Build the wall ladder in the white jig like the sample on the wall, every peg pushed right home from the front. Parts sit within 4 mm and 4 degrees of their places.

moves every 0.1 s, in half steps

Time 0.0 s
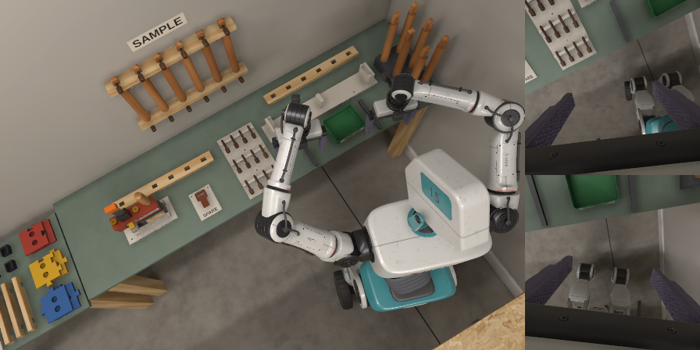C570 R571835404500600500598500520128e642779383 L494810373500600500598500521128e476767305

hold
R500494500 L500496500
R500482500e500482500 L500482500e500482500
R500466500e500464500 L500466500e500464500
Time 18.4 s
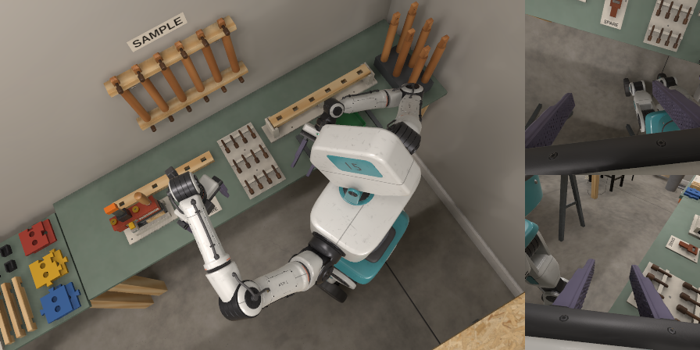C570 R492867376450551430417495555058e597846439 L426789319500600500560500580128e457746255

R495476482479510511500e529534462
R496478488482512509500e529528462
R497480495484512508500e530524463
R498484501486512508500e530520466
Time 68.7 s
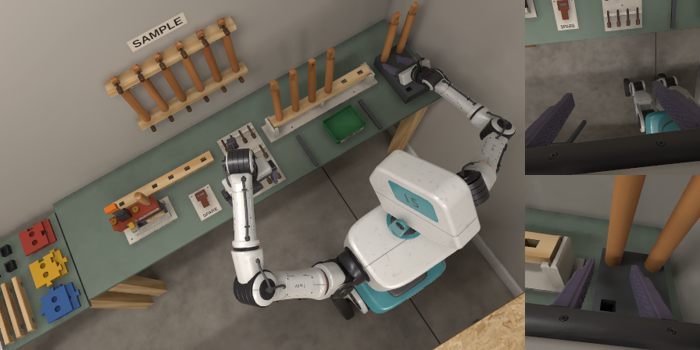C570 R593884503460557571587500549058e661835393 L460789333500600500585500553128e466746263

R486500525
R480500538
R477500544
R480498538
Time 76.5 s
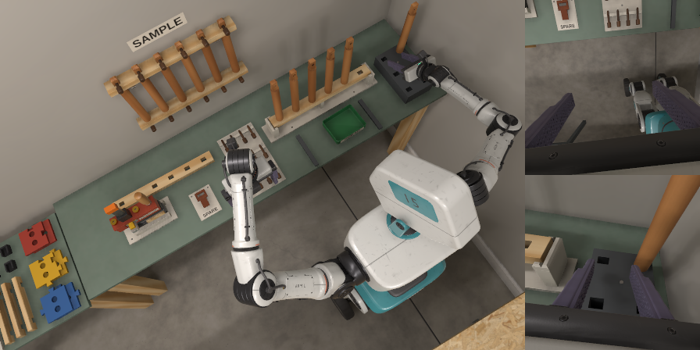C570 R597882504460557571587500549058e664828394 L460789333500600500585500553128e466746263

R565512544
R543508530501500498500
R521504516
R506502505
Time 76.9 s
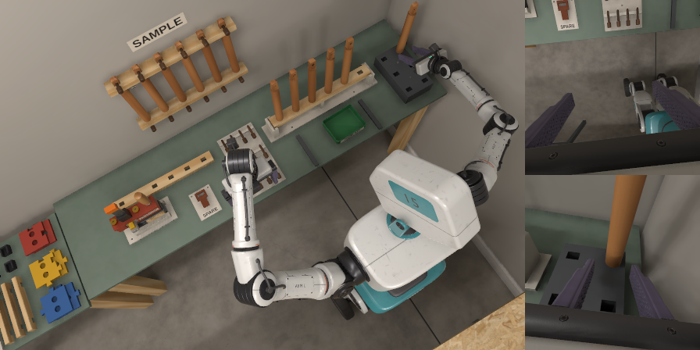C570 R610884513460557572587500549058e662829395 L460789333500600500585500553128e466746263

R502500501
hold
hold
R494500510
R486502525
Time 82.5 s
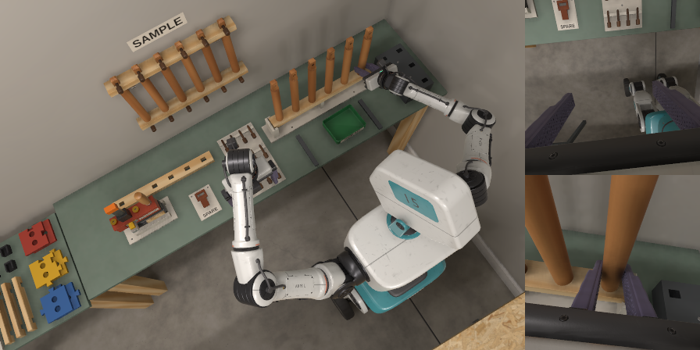C570 R558875494459557571587501550031e647833402 L460789333500600500585500553128e466746263

hold
R500500500
hold
R505496494
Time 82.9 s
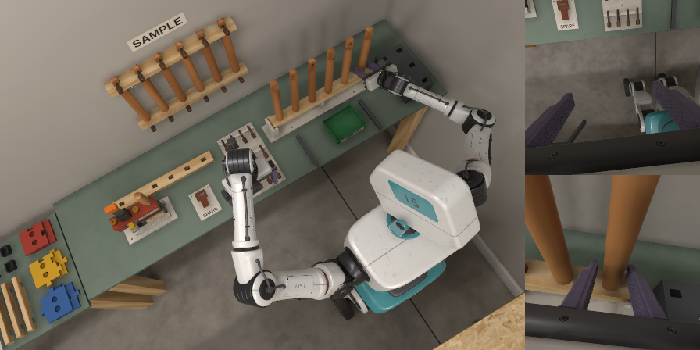C570 R558875493459557571587501550046e647833402 L460789333500600500585500553128e466746263

R513494482
R517494459500498497521
R514494430498494496500e546482484
R493498414497486495500e537480488
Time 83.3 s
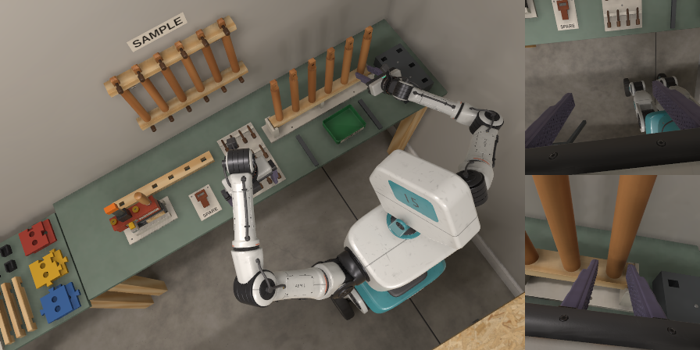C570 R560874487458558570586500551046e654831399 L460789333500600500585500553128e466746263

R459508411495476490500
R432514411493470486500
R423514412492468485500
R425514410491468486500
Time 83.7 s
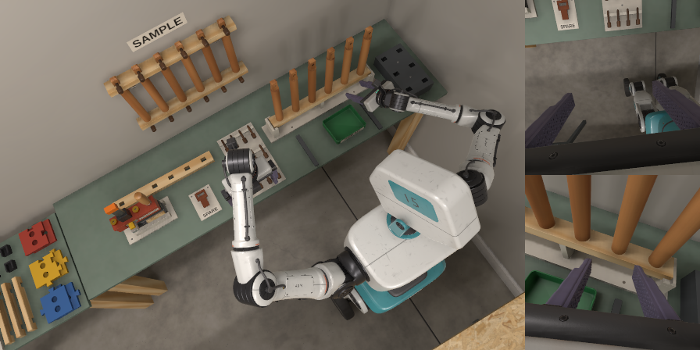C570 R549876465451565558573495568067e653831400 L460789333500600500585500553128e466746263

R427514410492468488500
R427514410493468486500
R427514410493468486500e450500520
R429514411493468486500
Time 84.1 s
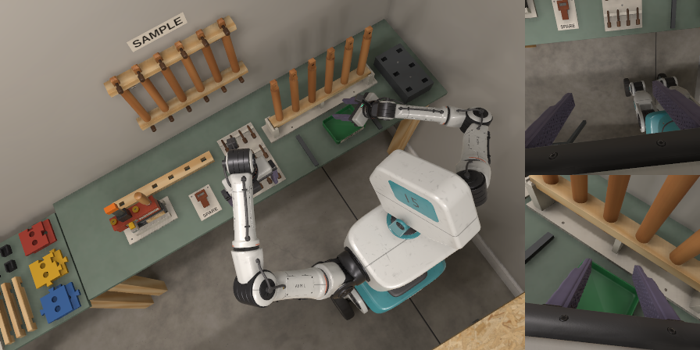C570 R532879445446573542554492584067e643832404 L460789333500600500585500553128e466746263

R430512413493468486500
R429514411491468486500
R429514411491468486500
R430512410493468486500
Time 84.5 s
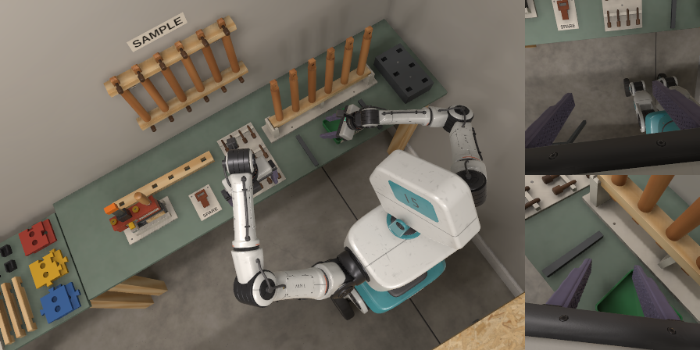C570 R517882425446581524531493595067e628834407 L460789333500600500585500553128e466746263

R433512410493468486500
R432512411493470486500
R432514411492470488500
R435512414492470488500e412492492
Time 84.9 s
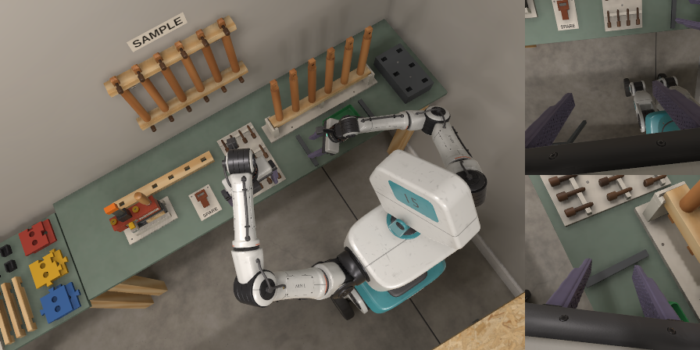C570 R502885405451587507507496600067e609834407 L460789333500600500585500553128e466746263

R439512418495470488500
R449508434495476490500
R464504453495484493500
R481502476497492497500
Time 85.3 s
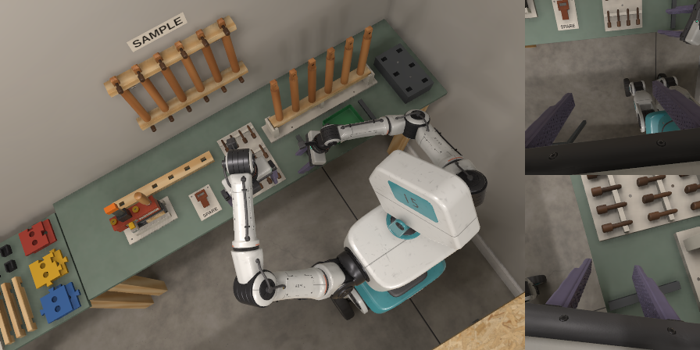C570 R491887391458591495489500599067e594833403 L460789333500600500585500553128e466746263

R494502492
hold
R500500500500500500500
hold
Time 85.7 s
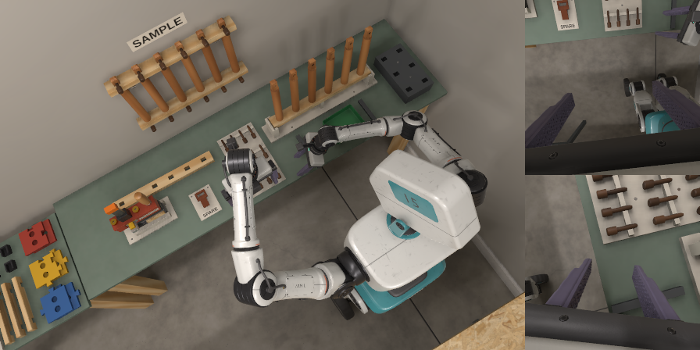C570 R490887390458591494488501599067e592833403 L460789333500600500585500553128e466746263

B500500503
B500500510
B500500519
B500500530
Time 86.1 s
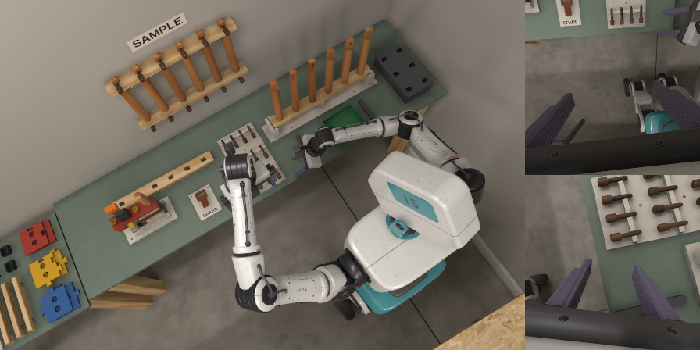C570 R486887386458591492484501599067e589833403 L458789329500600500582500557128e467746260

R499500499 L499500499 B500500540
L500500497 B500500549
R499500499 L500500497 B500500556
B500500563
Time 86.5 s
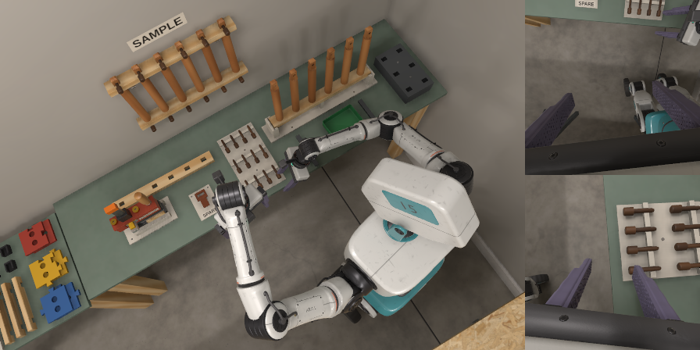C570 R472887371460591486468501595067e573833404 L454789310500600500572500569128e473746244

R499500498500498500500 L499500498 B500500569
B500500574
B500500577
B500500579
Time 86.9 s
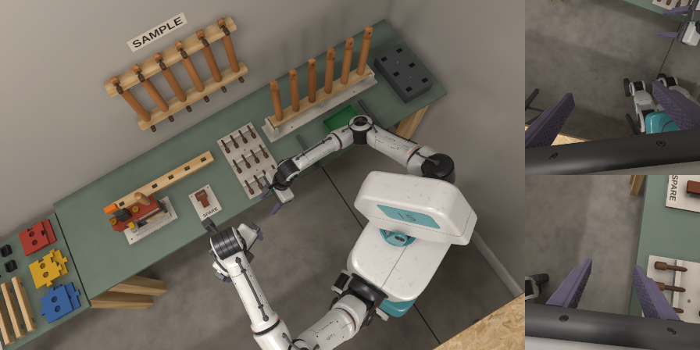C570 R457887345465591477447501585067e548833401 L453789282500600500555500584128e486746223

B500500579
B500500577
B500500575
B500500571
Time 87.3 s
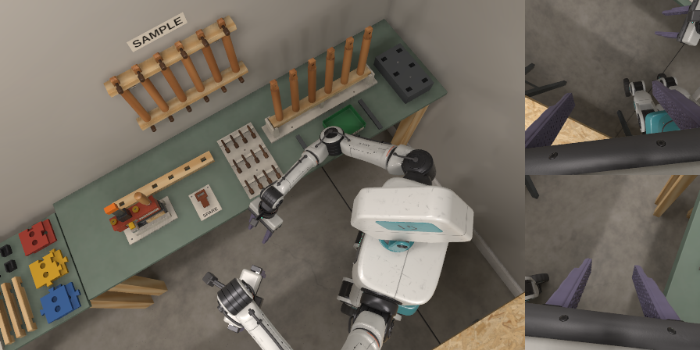C570 R448887316471591469428501570067e523833392 L459789254500600500534500594128e505746204

B500500566
B500500560
B500500553
R500500502 B500500544
